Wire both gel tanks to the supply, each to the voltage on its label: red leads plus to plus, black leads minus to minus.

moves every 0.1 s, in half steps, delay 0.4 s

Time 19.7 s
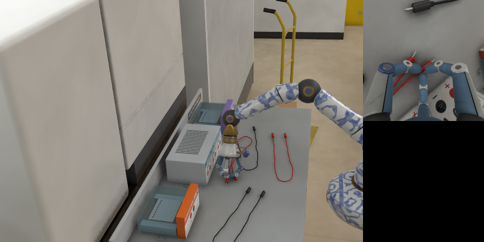C528 R529776635489592462404481481007t500487631i510505631m491505631e611689651

Rt500495505
hold
Rm498501501
Rt500496503m498501501
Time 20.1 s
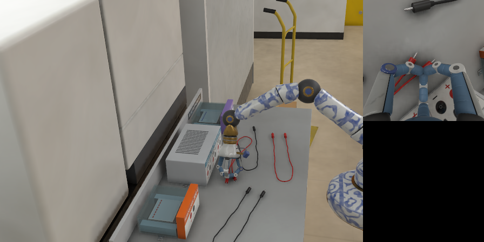C528 R529776635489592462404481481003t500491630i508505631m492505631e611690651

Rt500496503
Rm499501501
R498506498
R498496498t500498502
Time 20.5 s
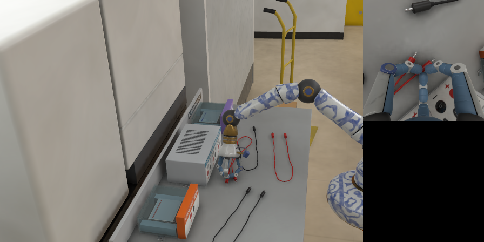C528 R529776635489592462404481481007t500489633i510506633m490506632e611690651

R498482498t500498501m500501501
R500464498m501500500
R500454500t500502498
R500456500
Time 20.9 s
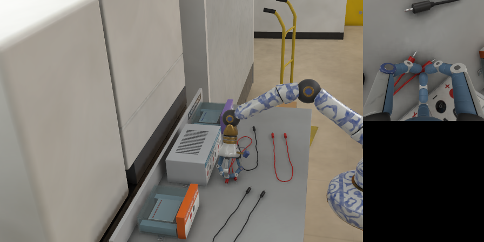C528 R529776635490592462404481481009t500487634i510506633m489506632e611690651

R500464500
R500480500t500501499
hold
hold
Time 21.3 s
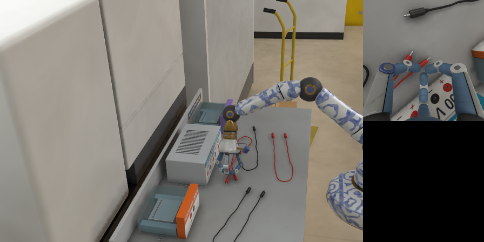C528 R529769635489592462404481481010t500485634i510506633m489507633e612687650

hold
R500498502t500497500i503502500m497501500
Rt500492500i507504500m493504500
R500498500t500493500
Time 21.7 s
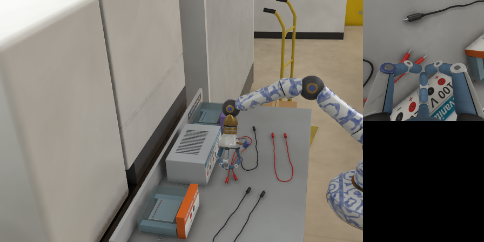C528 R529765635489592462404481481008t500487633i510506633m490506633e613685649

hold
Rm498501500
R502498502
R503504510498500502500
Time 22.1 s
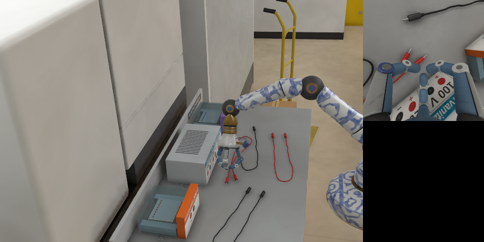C528 R529764635489592462404481481017t500483633i514508633m486508633e613685649

R505510518494500504500
R506512524490500503500
R508510525490500503500
R505506514
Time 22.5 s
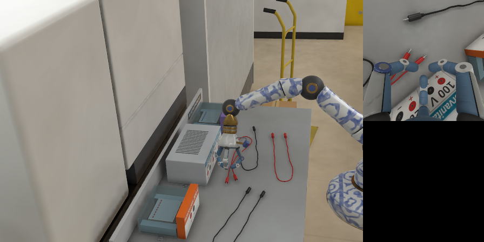C528 R529764635489592462404480481024t500480633i517510633m483510633e613685649

hold
hold
hold
R501506492504496498500
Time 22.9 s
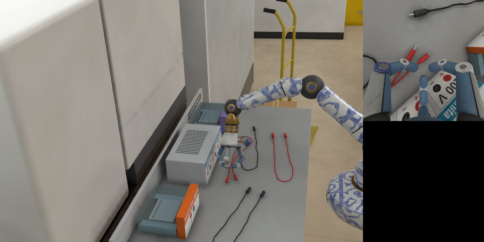C528 R530767640486589456404477483024t500480633i517510633m483510633e615687654

R499514482508494499500
R497522478508492499500
R499524480506492498500
R499524486504496498500
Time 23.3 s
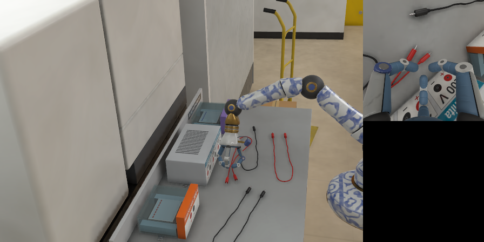C528 R530767640487589456404477482024t500480633i517510633m483510633e615687655

R499522490
R498518496502500500500
R500514498
hold
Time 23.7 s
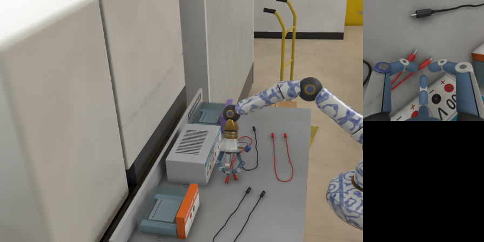C528 R530772636490591460405479476024t500480633i517510633m483510633e613688652

R500502500
hold
hold
hold
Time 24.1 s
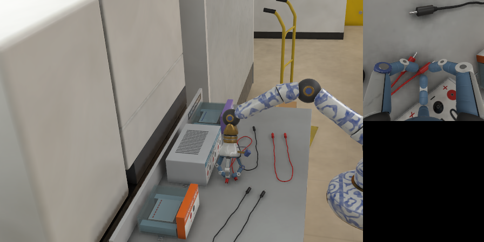C528 R530775635491592461405480475023t500480632i517510633m483510633e611689651

R500502500t500499501
R500504500
Rt500498501
R500504500
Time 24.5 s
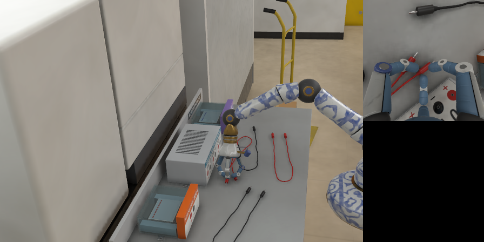C528 R530776635491592461405480475023t500481632i517510633m483510633e611689651

hold
Rt500497502
Rt500501502i498498500m503498500
Rt500504501i496497500m504497500
Ri496497500m505497500
Rt500504501i495498500m505497500
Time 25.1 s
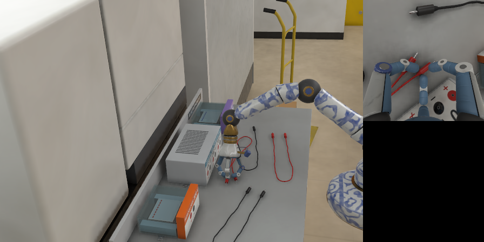C528 R530776635491592461405480475023t500481631i517510633m483510633e611689651

Rt500503501i496498500
Rt500501500i497498498m503498498
Rt500502498i495497496m505497496
R500504498t500500501i499500500m501500500
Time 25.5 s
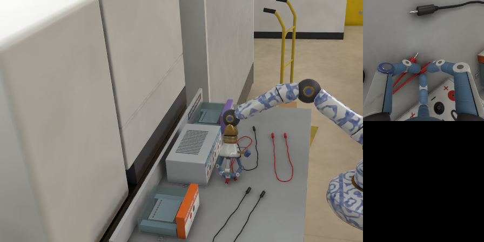C528 R530776635491592462405480475014t500485632i514507633m487507633e611689651

R500506498i501501501m499501501
Ri502501502
hold
hold
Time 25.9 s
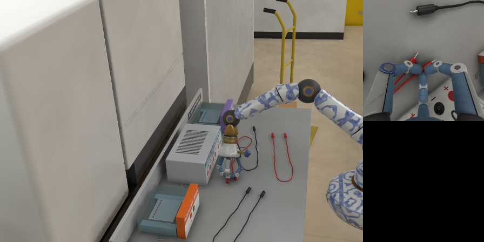C528 R530776635491592461405480475005t500488631i509505630m491505631e611690651

Rt500498502m499500501
hold
R498498498t500498502
R500488498t500498503
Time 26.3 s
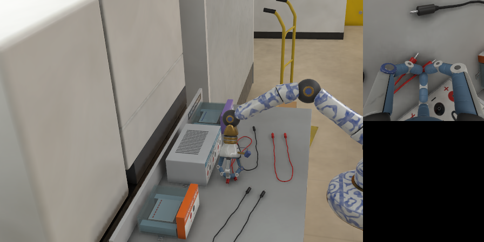C528 R530776635491592462405480475007t500489632i510506632m490506632e611690651

R500472498
R500456500t500500499
R500454500
R500458500
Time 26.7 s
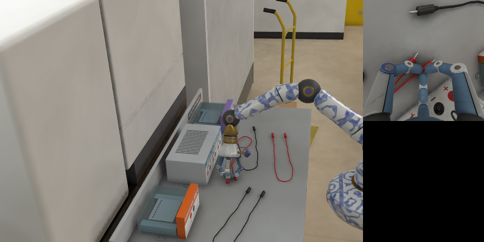C528 R530776635491592462405480475008t500488633i510506632m490506633e611690651

R500470500
R500488500
hold
hold
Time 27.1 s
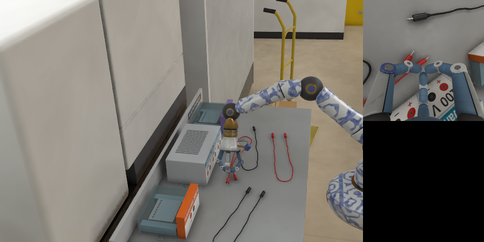C528 R530768634490592462405480476008t500487633i510506632m490506633e613686650

R500498500t500495500i505503500m495503500
Rt500492500i507504500m493504500
R500498500
R500498500
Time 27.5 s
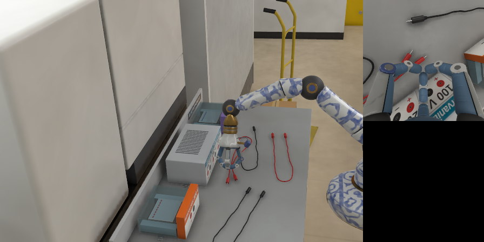C528 R530764634490592461405480476008t500488633i510506632m490506633e613685650

R500498500t500499500
R500500502
R501504510496500500500
R505510518492500501500
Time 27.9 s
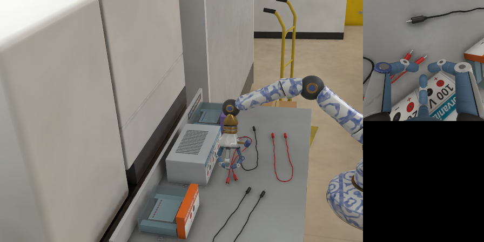C528 R530764634491592461405480476022t500480633i516509632m484509633e613685650

R506514524490500501500
R506512524492500501500
R503506516494500502500
hold
hold
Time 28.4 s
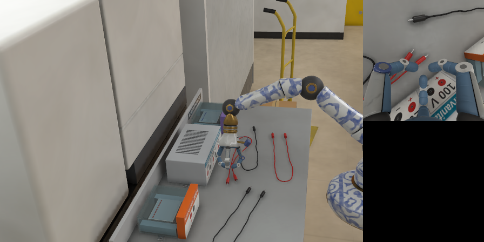C528 R530765636490591460405479476024t500480633i517510632m483510633e614686652

hold
R501508490506500498500
R499516482508500499500
R498522476508498499500
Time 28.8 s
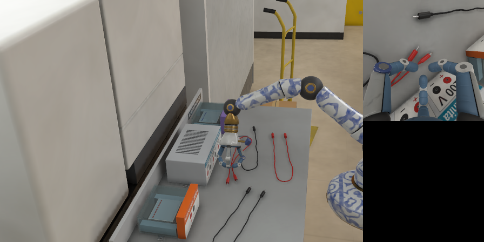C528 R531767640489588454405477477024t500480633i517510632m483510633e614688655

R499524478508498499500
R499526484506500498500
R499522492
R500518496502500500500
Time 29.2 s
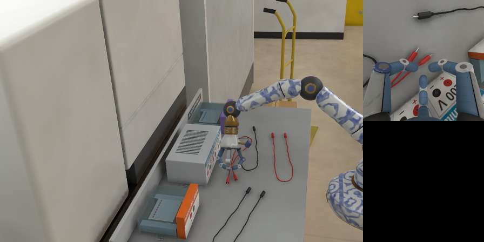C528 R531768638490590457405478476024t500480633i517510632m483510633e614688653

R500514498
R500506498
R500502500
hold
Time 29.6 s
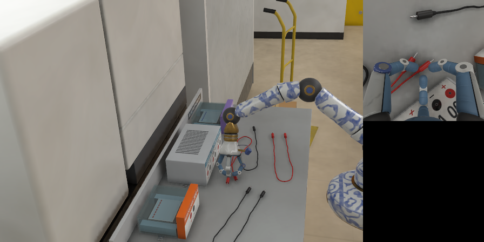C528 R530774634491592461405480475024t500480633i517510632m483510633e612688651

Rt500499501
hold
R500504500
R500506500t500498502
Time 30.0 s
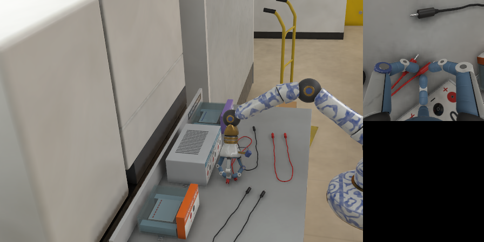C528 R530776634491592462405480475023t500481632i517510632m483510633e611689651

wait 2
Rt500503502i496498500m505498500
Rt500503501
Rt500503501i496498500m505498500
Rt500503501i496498500m504497500
Ri497498500m503498500
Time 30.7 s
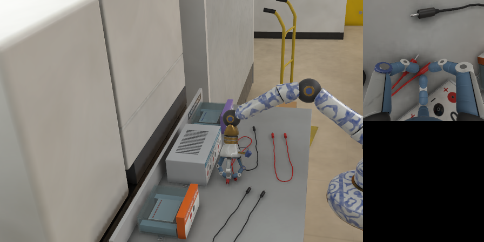C528 R531776634491592462405481475022t500482631i517510632m483510633e611689651

Rt500499500i498498498m503498498
Rt500500499i497498497m504498497
R498504498t500502499i495497497m505497496
R500504498t500503499i495497498m505497497
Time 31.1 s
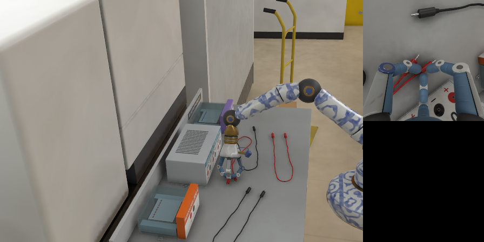C528 R531776634492592462405481475011t500487631i512507632m488507633e611689651

Rt500503500i496498498
Rt500502500i496498498m504498498
R498502500t500497504i503502503m496503503
hold
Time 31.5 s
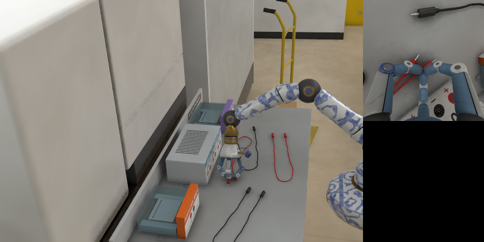C528 R530776634491592462405481475003t500489630i508505630m493504630e611689651

R500496500t500496504
R500486500
R500472498
R500458500t500500499
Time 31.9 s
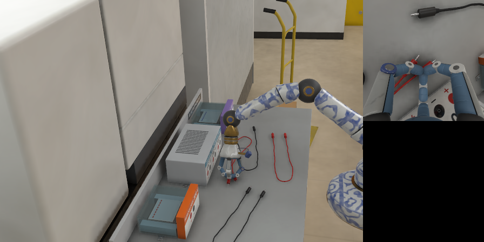C528 R530776634491592462405481475003t500490631i508504631m492504631e611689651

R500454500t500501499
R500458500
R500472500
R500488500
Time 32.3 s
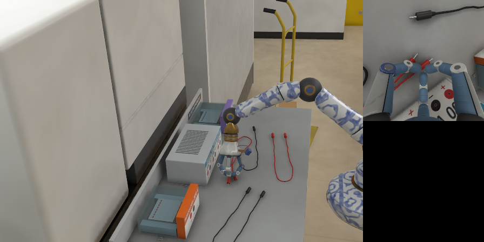C528 R530772634491592462405480475009t500487634i511506633m489506632e612688650

hold
hold
R500498500t500498500i502502500m498501500
R500496500t500492500i507504500m493504500
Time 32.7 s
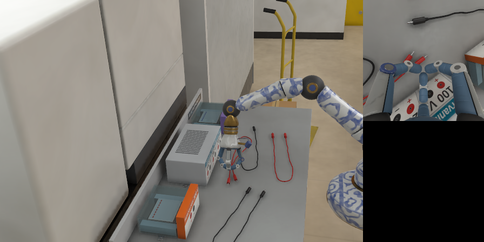C528 R530765634491592462405480475008t500488633i511506633m489506632e614685649

hold
Ri505503500
hold
R500500502
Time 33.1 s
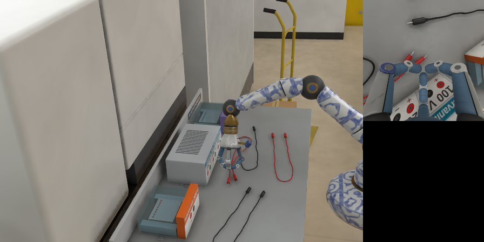C528 R530764634491592462405480475010t500486633i511506633m489506632e614685649

R501504510496500502500
R505510518492500501500
R506512524490500501500
R506512524490500501500
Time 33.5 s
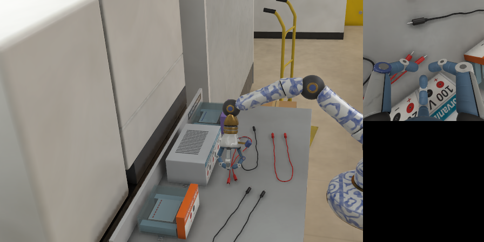C528 R530764634491592462405480475024t500480633i517510633m483510632e614685649

R503506516494500502500
hold
R500500500
hold
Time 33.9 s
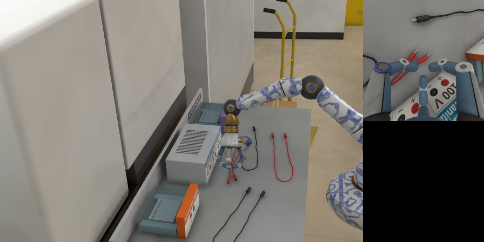C528 R531766638490589456406478476024t500480633i517510633m483510632e614686653

R502500502500498500500
R506504504500490500500
R509508509500480500500
R513512513500470500500
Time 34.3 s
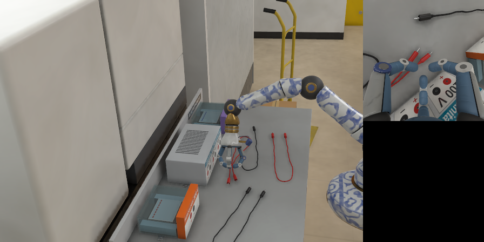C528 R532767639490589455406477476024t500480633i517510633m483510632e615687655

R515514513500466500500
R513512511500470500500
R510508507500478500500
R506504504502488500500
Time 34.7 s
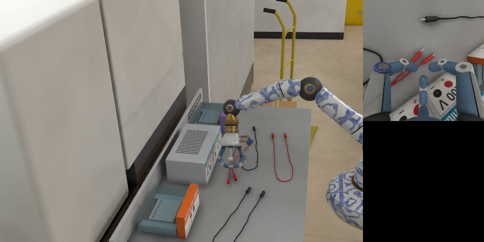C528 R533768641495589454409477466024t500479633i517510633m483510632e614689655

hold
hold
R501506490504500500500
R501516480506500500500
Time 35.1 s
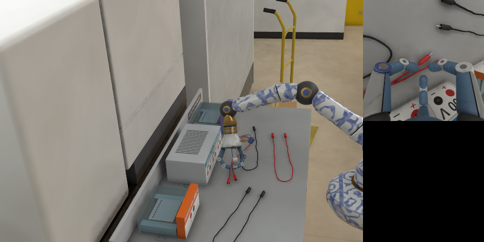C528 R536770643504589454417477449024t500479633i517510633m483510632e611694657

R502522476508500501500
R501524478508500501500
R501524484
R501524492502500500500
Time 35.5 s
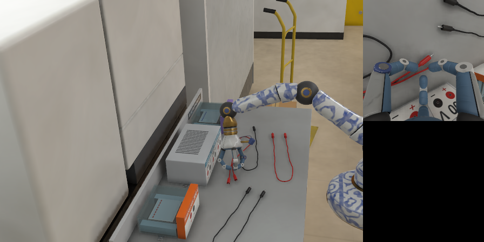C528 R536771641504590456418478447024t500480633i517510633m483510632e611694656

R500518498
R500512498
R502510498
hold
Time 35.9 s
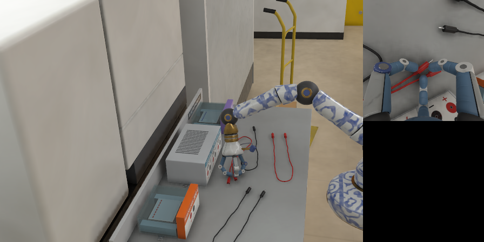C528 R536777637504591460418480446024t500480633i517510633m483510632e610693654

Rt500500501m499500502
Ri500499501
Rt500502501i499498501m500499502
Rt500504501i497497501m503498502
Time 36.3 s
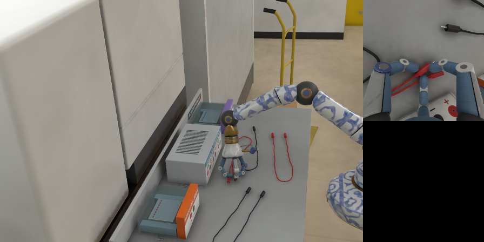C528 R536778637504592460418480446023t500481632i517511632m484510631e610693654

Rt500504500m503498501
Rt500504500i496497501m503497501
R500506500t500504500m503497501
R500508502t500499500
Ri496497500m499500500
hold
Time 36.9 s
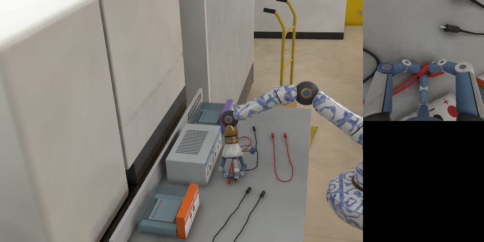C528 R536778637503592460418480446017t500484633i516510632m487509632e610693654

R502508502
hold
hold
hold
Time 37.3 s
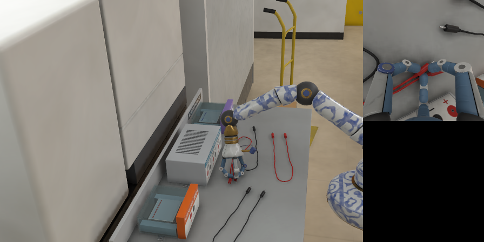C528 R536778637504591460418480446016t500484633i516509632m488507633e610693654

Rt500501500i499499500m500499500
Rt500504498i495497497m504497497
Rt500507496i491495495m508495495
Rt500508495i489493494m510494493
hold
R502506500m509492493
Rt500507496i497498500m509492493
hold
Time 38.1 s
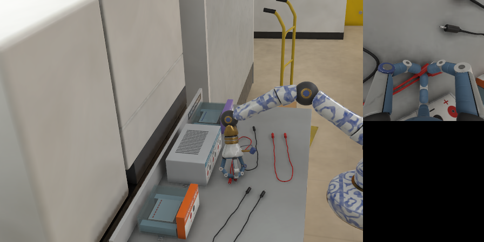C528 R536778637504591460418480446013t500486632i513508630m489508632e610693654

Rt500507496
hold
hold
R500492500
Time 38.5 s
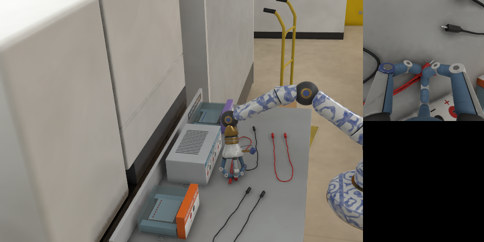C528 R536779637504592460418480446005t500487631i505503625m491509631e610693654

R500478500
R500464498t500507496i500500503m506491495
R500456500t500506497i502501504m505492496
R500456500
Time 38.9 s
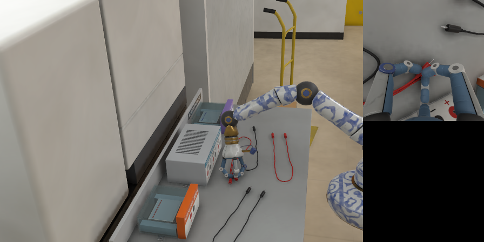C528 R536779637504592460418480446005t500487632i505502624m491510631e610693654

R500462500t500505497i503502503m504493496
R500478500t500504497i504503504m502494497
Rt500503498i505503504m501494498
Rt500502498m500495498
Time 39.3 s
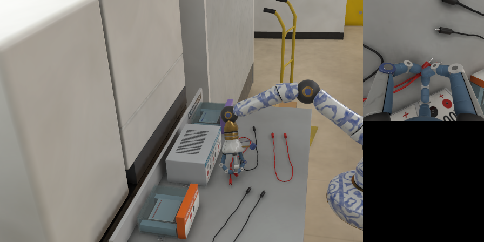C528 R536772637504592460418480446004t500487633i504502626m492510632e611691653

hold
Ri501500501m501496498
Ri499499499m502497498
Rt500504498i497498498m504496497
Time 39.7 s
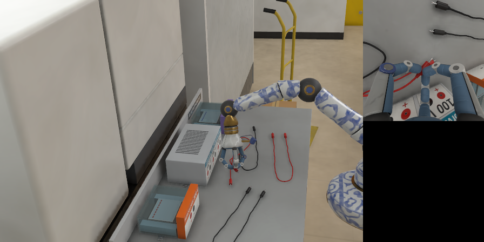C528 R536767637504592460418480446006t500487633i507504628m492509633e612689652

Rt500505497i495497496m506495495
Rt500506497m506495495
hold
Rt500506497i498499500m506494495
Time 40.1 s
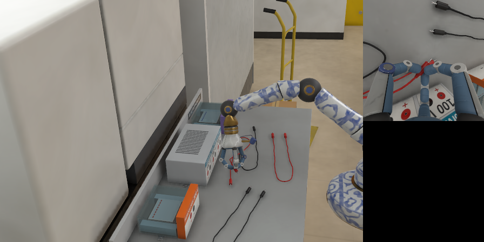C528 R536767637504592460418480446008t500486633i509505630m491509633e612689652

Rt500506497i499500501m506493495
hold
hold
hold
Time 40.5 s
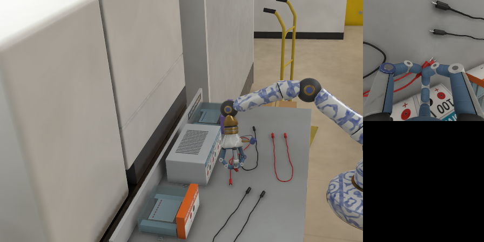C528 R536767637504592460418480446004t500487633i505502626m493510632e612689652

R524500494i500500501m504493496
R549500487
R555498486t500505497
R545498487m504492495
